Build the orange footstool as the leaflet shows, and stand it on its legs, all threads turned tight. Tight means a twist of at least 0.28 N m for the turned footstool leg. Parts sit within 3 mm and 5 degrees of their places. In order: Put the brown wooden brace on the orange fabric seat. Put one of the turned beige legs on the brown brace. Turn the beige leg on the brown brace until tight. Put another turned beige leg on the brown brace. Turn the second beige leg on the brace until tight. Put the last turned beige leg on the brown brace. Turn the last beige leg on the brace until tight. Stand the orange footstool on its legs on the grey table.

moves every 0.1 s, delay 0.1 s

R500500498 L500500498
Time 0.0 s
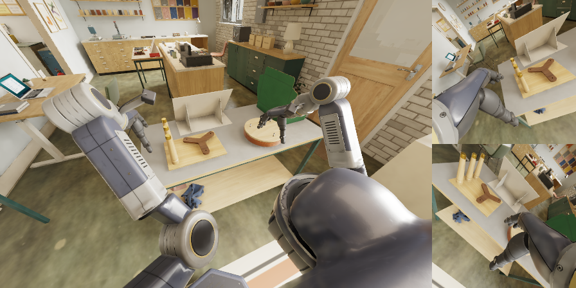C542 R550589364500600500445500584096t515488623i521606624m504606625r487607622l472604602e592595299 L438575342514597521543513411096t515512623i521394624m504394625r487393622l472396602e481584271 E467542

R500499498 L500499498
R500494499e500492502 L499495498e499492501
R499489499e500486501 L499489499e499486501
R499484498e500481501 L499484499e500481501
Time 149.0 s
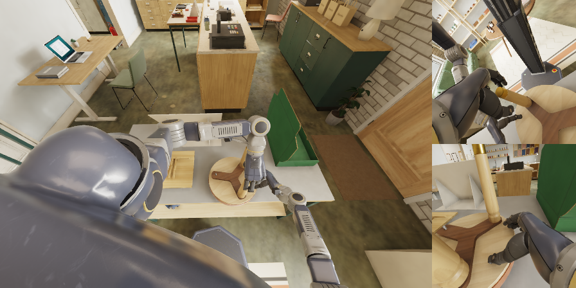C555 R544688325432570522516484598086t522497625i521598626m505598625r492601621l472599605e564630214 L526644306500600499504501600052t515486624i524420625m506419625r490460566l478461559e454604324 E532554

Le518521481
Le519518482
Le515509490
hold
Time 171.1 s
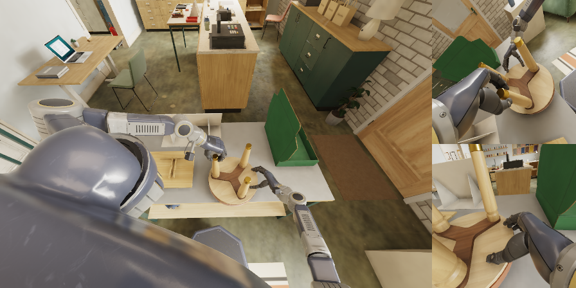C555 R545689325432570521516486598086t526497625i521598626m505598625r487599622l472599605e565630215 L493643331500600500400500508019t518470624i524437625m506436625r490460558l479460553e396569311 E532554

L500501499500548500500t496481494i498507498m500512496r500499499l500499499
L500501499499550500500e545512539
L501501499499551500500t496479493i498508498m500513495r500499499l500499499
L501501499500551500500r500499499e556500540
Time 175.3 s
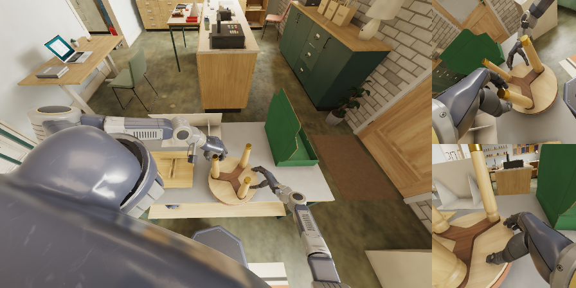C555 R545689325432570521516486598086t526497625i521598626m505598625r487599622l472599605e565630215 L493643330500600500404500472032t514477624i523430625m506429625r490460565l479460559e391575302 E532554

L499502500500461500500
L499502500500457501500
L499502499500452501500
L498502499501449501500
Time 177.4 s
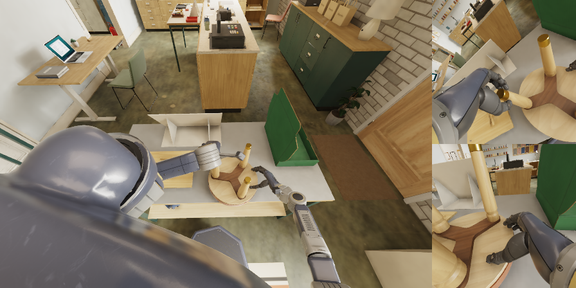C555 R545689325432570521516486598086t526497625i521598626m505598625r487599622l472599605e565630215 L493643331500600499496499400024t515473624i523435625m506435625r490460566l479461560e416617291 E532554

L498501499501511500500t501488497i500504499m500505498r500500499l500500499
L498502499500528500500t502474491i499510497m500511495r500500497l501500497
L498502499500543500500t503465485i498514494m499515492
L498501499500549500500t502468487r500500497l501499497e461446519
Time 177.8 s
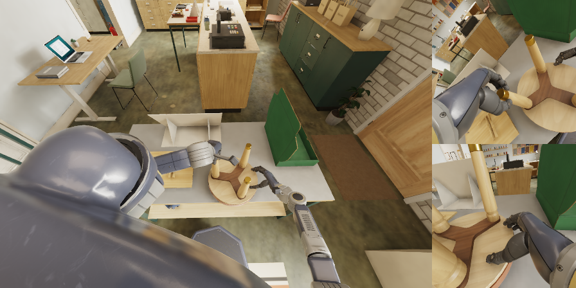C555 R545689325432570521516486598086t526497625i521598626m505598625r487599622l472599605e565630215 L493643331499600499448499414018t518470624i524437625m505436625r490460563l479461557e403606292 E532554

L498502499500550499500t501468487i498515495m500516493r500500497l501500497
L499501500500544499500t500469487l500500498
L499501500500538499500t499471488i498515495r500500497l500500498
L499501499500535499500t498473489i497513495m499515493l500500498
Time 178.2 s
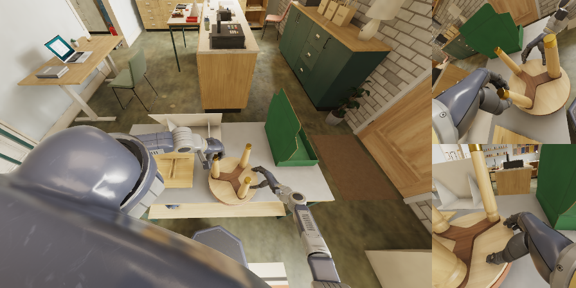C555 R545689325432570521516486598086t526497625i521598626m505598625r487599622l472599605e565630215 L493643330500600499407499463018t518470624i525437625m506436625r491460560l479461554e392578301 E532554

L499501500500532499500t498475491i497511496m499513495r500500497l500499498
L500501501501531500500t498477492l500499498e518483530
L500501501501531500500t498479493i499510497m501512496r499499498
L500501501500537500500t497479493m501511496l500499499
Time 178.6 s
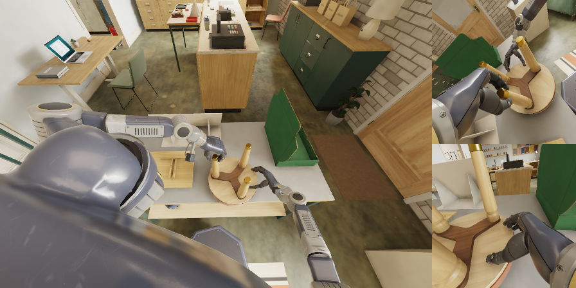C555 R545689325432570521516486598086t526497625i521598626m505598625r487599622l472599605e565630215 L493643331500600500400500504019t517470624i524437625m506436625r490460558l479460552e394567310 E532554

L500501500500545500500t497480493
L500501500499549499500i498509497r500499499l500499499
L500501500499550500500t497481493m499511495l500499499e546513539
L500501499500551500500t496481494r500499499e553503542
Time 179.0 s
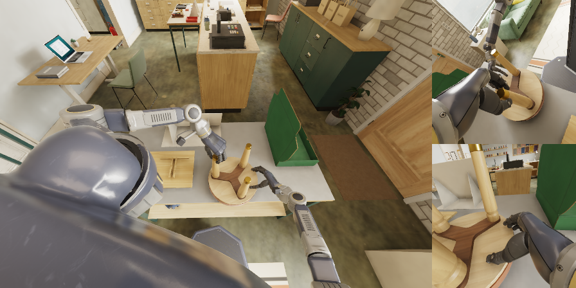C555 R545689325432570521516486598086t526497625i521598626m505598625r487599622l472599605e565630215 L493643331500600500427500568019t517470624i524437625m506436625r490458556l478459551e405574319 E532554

L501501499500552500500r500498499
L501500499500552500500t497480493i498510497e560496536
L501501499500551501500
L501501498500551501500e559494525
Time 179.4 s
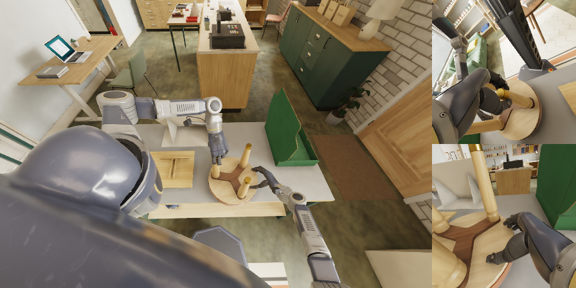C555 R545689325432570521516486598086t526496625i521598626m505598625r487599622l472599605e565630215 L493643331501600500496500600019t517470624i524437625m506436625r490457556l478458551e424572332 E532554

L501500498500551500500t497478493i498511497m500512495
L501500498500552501500t497478492e554493515
L500500498501551501500
L500500498500536501500t497479493e537494507
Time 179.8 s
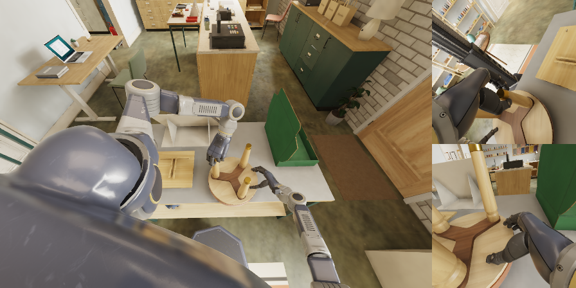C555 R545689325432570521516486598086t526496625i521598626m505597625r487599622l472599605e565630214 L493644331501600500567499574019t516471624i524437625m506436625r490457556l478458551e440568337 E532554

L500500498500515501500i499510497
L500500498
L500500498500501500500t497481494i498509497m500511496
Li498508497
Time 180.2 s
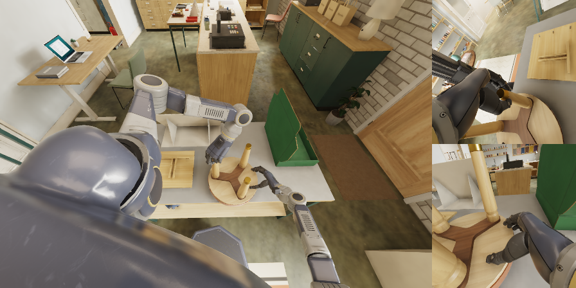C555 R545689325432570521516486598086t526496625i521598626m505598625r487599622l472599605e565630214 L493643331500600500576500565019t516471624i524437625m506436625r490457556l478458551e443566338 E532554

Lt497483494i498507497m500510496
L500500498500499500500t499492498i500504499m500505498
L500500498500496500500t500501500i501500500m500500499
L500501498500481500500t500502500i500499500m500498500
L500501498500462500500t500503500i500497500m500497500e490511497
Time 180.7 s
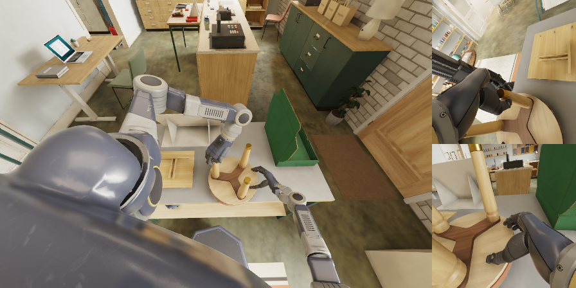C555 R545689325432570521516486598086t526496625i521598626m505598625r487599622l472599605e565630214 L493643331500600500572500570022t516472624i525436625m506434625r490457556l478458551e441567337 E532554

L499501499500452500500t500503500i500497500m500496500
L499501499500449500500t500504500i500495500m500496500r500501502l500501501e475514491
L498501499500449500500t500502500r500502506l501502505
L498501499500449500500t499501500r500501504l500501504e470511485
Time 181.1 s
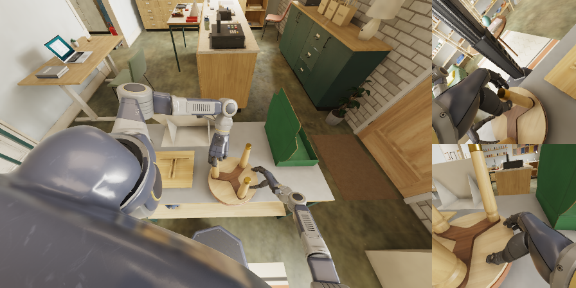C555 R545689325432570521516486598086t526496625i521598626m505598625r487599622l472599605e565630214 L493643331500600500506500600031t516476624i524431625m506430625r490457557l478459551e424572332 E532554

L499501499500449500500i499499500m501500500r500503504l501502504
L499501499500449500500r500502504l500501504e469509479
L499501499500449499500l501501504
L499500499501450500500e474501478
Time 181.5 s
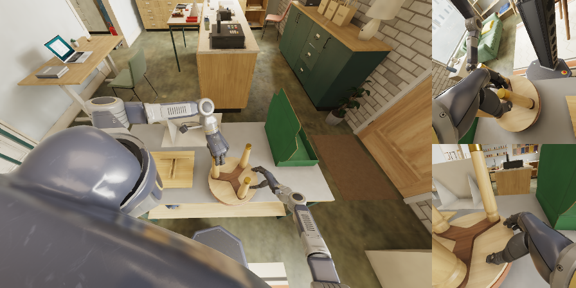C555 R545689325432570521516486598086t526496625i521598626m505598625r487599622l472599605e565630214 L493643331500600500433500575032t515477624i523429625m507430625r490461563l478461557e405575319 E532554

L499500499500452500500r500500502e481494483
L499501499500455500500l500500501
L499502499501459500500r500499501
L499501498501464500500r500499501
